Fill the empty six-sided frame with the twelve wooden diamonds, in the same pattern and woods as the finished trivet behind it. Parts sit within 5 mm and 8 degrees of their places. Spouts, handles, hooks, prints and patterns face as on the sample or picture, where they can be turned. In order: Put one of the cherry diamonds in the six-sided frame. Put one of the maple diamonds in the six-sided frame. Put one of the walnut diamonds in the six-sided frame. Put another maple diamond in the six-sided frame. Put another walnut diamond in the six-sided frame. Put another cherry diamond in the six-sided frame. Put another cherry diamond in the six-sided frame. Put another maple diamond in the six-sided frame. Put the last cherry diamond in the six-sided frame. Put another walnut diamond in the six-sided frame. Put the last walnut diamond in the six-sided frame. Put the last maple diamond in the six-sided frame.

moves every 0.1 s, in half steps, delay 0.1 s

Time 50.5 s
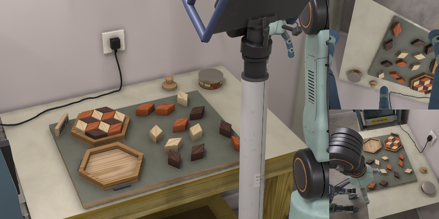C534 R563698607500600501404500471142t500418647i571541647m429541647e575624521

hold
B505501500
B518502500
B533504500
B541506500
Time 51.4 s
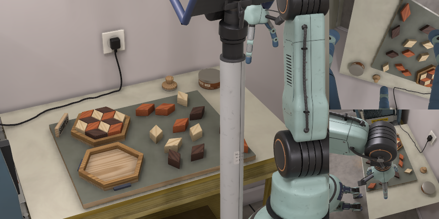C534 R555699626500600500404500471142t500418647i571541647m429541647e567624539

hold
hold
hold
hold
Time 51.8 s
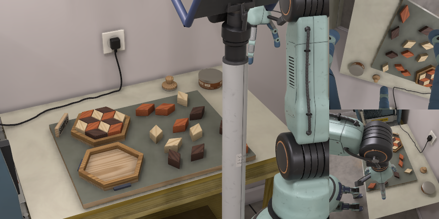C534 R555698624500600501404500471142t500418647i571541647m429541647e568624538

hold
Rt500502500i498499500m502499500
Ri495497501m505497501
Rt500502500i485491505m515491505
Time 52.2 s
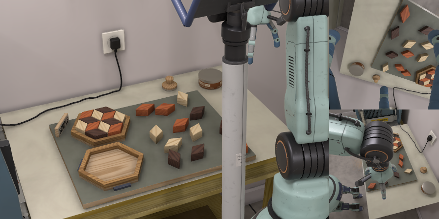C534 R555698624500600501404500471142t500420647i568539647m432539647e568624538

Rt500503500i485491504m515491504
Rt500504501i485491504m515491504
Rt500504501i485491502m516491502
Rt500505501i484491501m516491501
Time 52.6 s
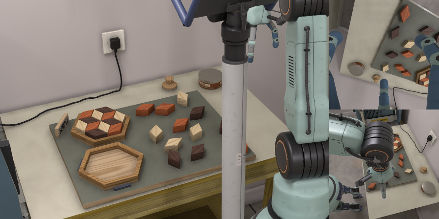C534 R555698624500600501404500471111t500424648i550529652m450529652e568624538

Rt500505500i484491500m515491500
Rt500505500i485491499m515491499
Rt500506500i487493498m513493498
Rt500508500i490495498m510495498
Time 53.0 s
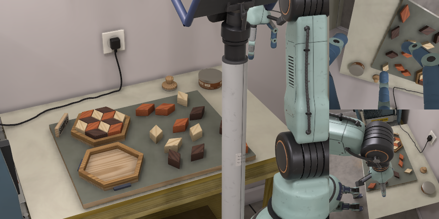C534 R555698624500600501404500471082t500430648i533519652m467519652e568624538

Rt500509499i493496497m507496497
Rt500510499i495497497m505497497
R500506497i496497497m504497497
R496516492500502500500i497498498m503498498
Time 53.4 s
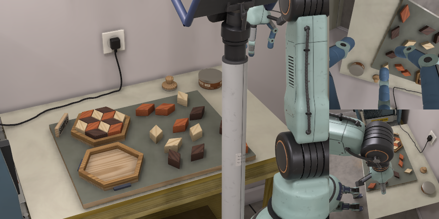C534 R555698624500600501404500471059t500442647i524514648m476514648e568624538

R491536482500504500500
R487560471500504500500
R485582465500506500500
R483594463500506500500
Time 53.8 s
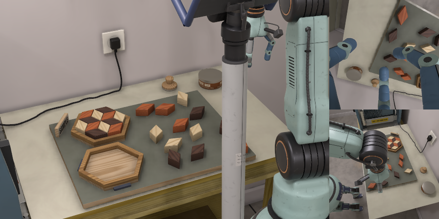C534 R553709619500600501404500473055t500444647i522512647m478512647e568623536

R482600462500506500500
R483602461500506500500
R483602461500504500500
R483602461500504500500
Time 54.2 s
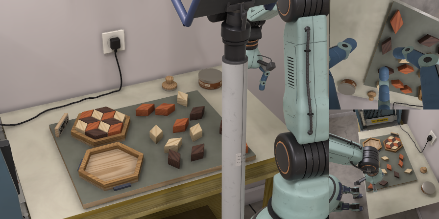C534 R549731611500600501402500478055t500444647i522512647m478512647e566623537

R483602461500506500500
R483596463500506500500
R483586463499506502500
R485572467499506502500
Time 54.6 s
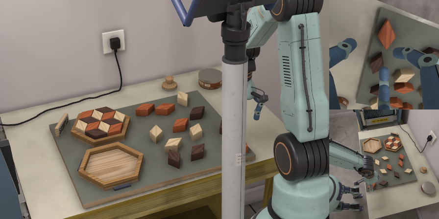C534 R546753603500600500402500482055t500444647i522512647m478512647e563626544

R492546478500504500500
R496522489
hold
hold
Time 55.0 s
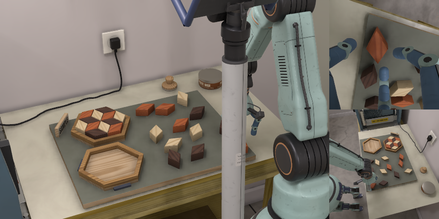C534 R544761598500600500401500484055t500444647i522512647m478512647e560629550

R500500500
hold
R500502500t500506500i495497500m505497500
R498512506t500512500
R497524510t500512500i495497500m505497500
R497532510t500512500i497498500m503498500
R498532506t500512500
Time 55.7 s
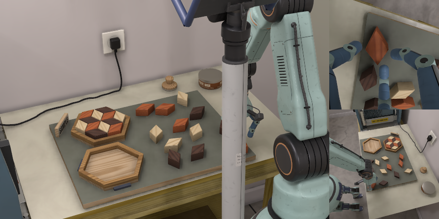C534 R543765600500600500401500484039t500456647i517509647m483509647e559631554

R499522502t500513500
R500514500t500502499i497499499m502499499
Rt500505498i494495497m506495497
Rt500506498i493493496m507493496
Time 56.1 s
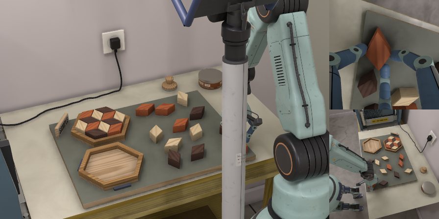C534 R543769600500600500401500484034t500461647i515511647m485511647e558633557

Rm506494497
R500502500i496494498
Rm504495498
hold
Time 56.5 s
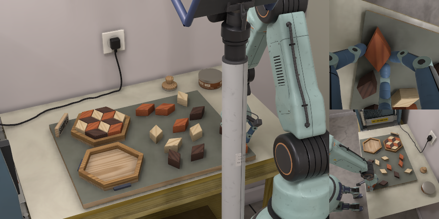C534 R543769600500600500401500484031t500460647i513509646m487510646e558633557

R500494500
R497484500499504502500
R484464495499512502500i497494497m503494497
R469448488500520500500
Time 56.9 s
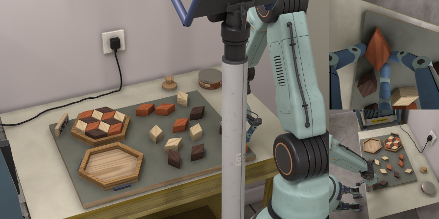C534 R542767600500600499401500487031t500460647i513509646m488509646e559631554

R447448480500526500500
R431460475500532500500i498495498m502495498
R423478471500534500500
R419492470499536502500
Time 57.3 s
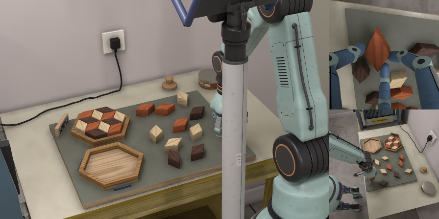C534 R530757596500600500400500508031t500459647i513508646m487508645e556628546

R419498470499536502500t500508498m501495499
R420500471499536502500
R420500469499536502500
R421502470502534501500i495496497m505496497
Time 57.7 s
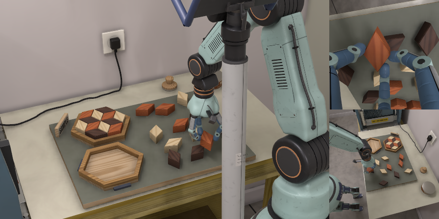C534 R512756589499600500406500534032t500459647i513508646m487508646e550629546

R420502471502534501500
R420500471499536502500
R420500471499536502500
R421500470500536503500
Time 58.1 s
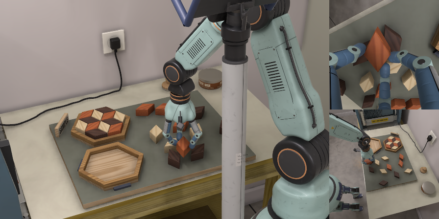C534 R494757582499600500418499558031t500460647i512509645m488509645e541632545

R420500469500536503500
R419500470502536501500
R420502471502534501500
R420506471499534502500
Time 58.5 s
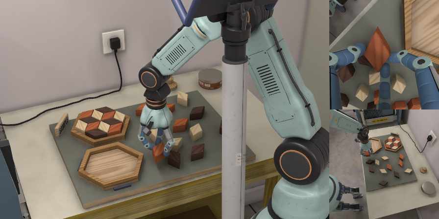C534 R479756577499600501434498575030t500460647i512509645m488509645e535634544

R427512472499534502500
R436518477502532501500
R457516483502524501500
R478510492500514503500
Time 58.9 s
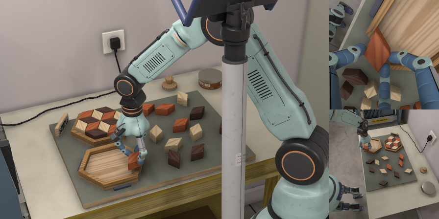C534 R463759571499600502455498590030t500460647i512509645m488509645e524640544

R493502497
hold
R500500500500500500500
hold
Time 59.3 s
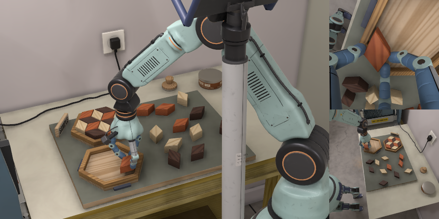C534 R460760569498600502461498592030t500460647i512509645m488509645e522641543

hold
R500504500494500498500
R497508500491500495500
R494514501493502497500
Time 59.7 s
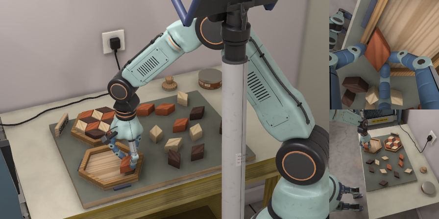C534 R460761569500600499461501592030t500460647i512509645m488509645e521643545

R497518500
R500520500498500499500
R500520500
R500518500
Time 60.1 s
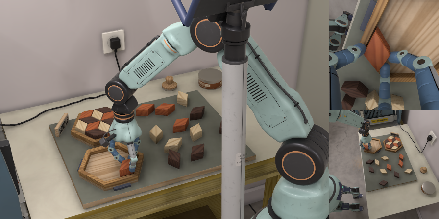C534 R459765569501600497462504592030t500460647i512509645m488509645e519645546

R500514500
hold
hold
hold
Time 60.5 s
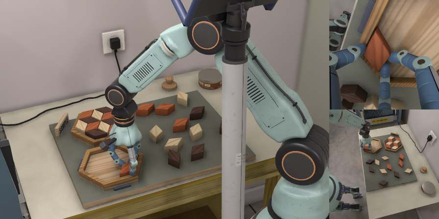C534 R459767569501600497462504592030t500460647i511509645m488509645e518646546

Rt500494501i502501500m498501500
hold
Rt500494501
Rt500494500i502501500m498501500
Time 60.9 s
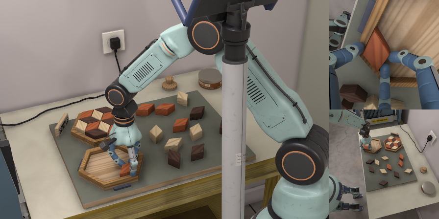C534 R459767569501600497462504592036t500455648i513510645m487510645e518646546

Rt500495500i502500500m498500500
Rt500496499i503500500m497500500
Rt500496500i504500501m496501501
Rt500496499i504501501m496501501
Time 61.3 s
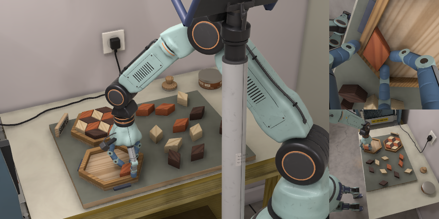C534 R459767569501600497462504592044t500448647i516510645m484510645e518646546

Rt500496499i504502501m496502501
Ri503502501m497502501
Ri503502501m497501501
Rt500499500
hold
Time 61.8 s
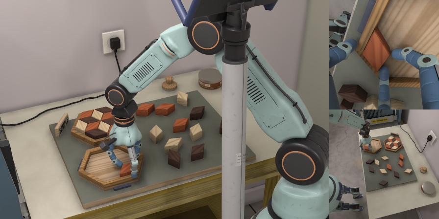C534 R459767569501600497462504592053t500444646i520512646m479512647e518646546

R500492500
R502482501
R510470510500498500500
R524462525500494500500
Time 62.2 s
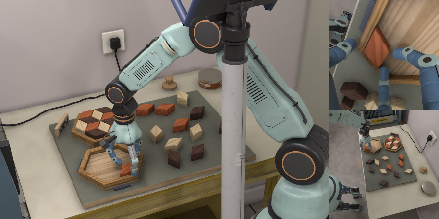C534 R460763570501600497461503592054t500444646i521512647m479512647e520644546

R544470544500490500500
R562486560502488501500
R571496568502488501500
R575498573500486500500
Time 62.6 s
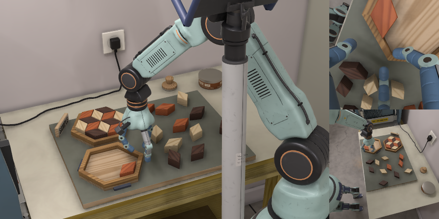C534 R472759582500600497454502589054t500444646i521512647m479512647e529640549

R576500574501486498500
R576500574503488500500
R575500573503488500500
R575500573502486501500
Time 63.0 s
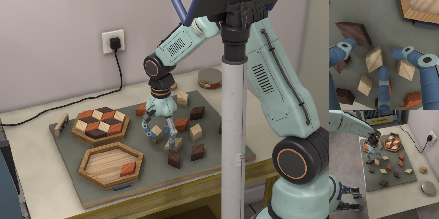C534 R487759597500600498446502584054t500444646i521512647m479512647e535639554

R575502573502486501500
R574506570501488498500
R571512568501488498500
R562514560503488500500
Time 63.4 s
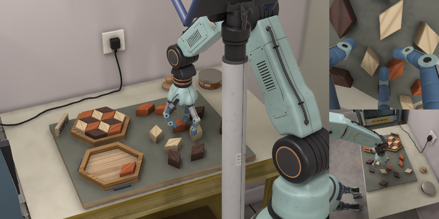C534 R504760613500600499438501578054t500444646i521512647m479512647e542640560

R541512541503490500500
R519508521
R507504508500498500500
hold
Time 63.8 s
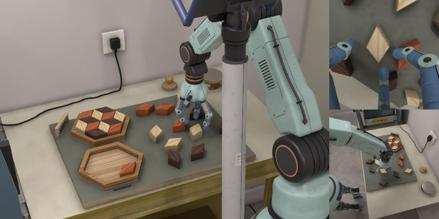C534 R511762620500600500433500574054t500444646i521512647m479512647e545642565

hold
R500512500t500507500i496497500m505498500
R500524500501500498500t500513500
R500530500t500512500i495497500m505497500
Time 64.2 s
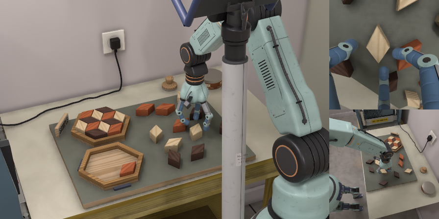C534 R512765620500600500433500574045t500451647i519511647m482511647e544643566

R500528500t500512500
R500520500t500512500
R500512500t500505500
Rt500502499i495496497m506496497
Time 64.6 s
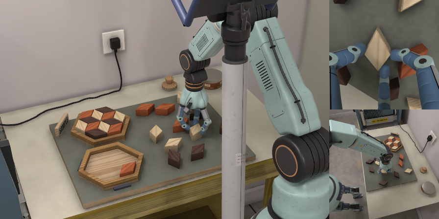C534 R512769620500600500433500574035t500460647i516510647m484510647e543645568

Rt500503499i492494496m508494496
Ri493494496
Rt500507499i496495499
Ri498496499m503495498
